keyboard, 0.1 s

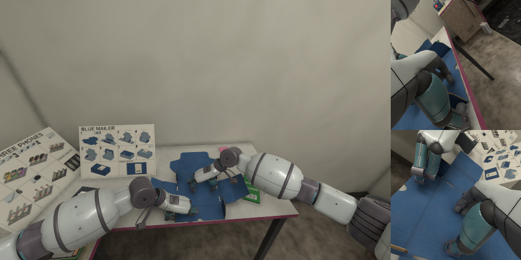R 40 652 497, -1 100 9, -100 -1 3, 74, tips 20 11 153, 29 105 155, 6 105 154. L -59 668 373, 6 98 21, -99 8 -9, 35, tips 30 -19 137, 24 -94 139, 8 -55 93. Base. Head -1 31. Camera 675, 0 51 86, 100 0 0

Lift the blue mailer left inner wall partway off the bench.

R> x17 L> w7 x4 thumb -1 -1 0 middle 0 1 -1
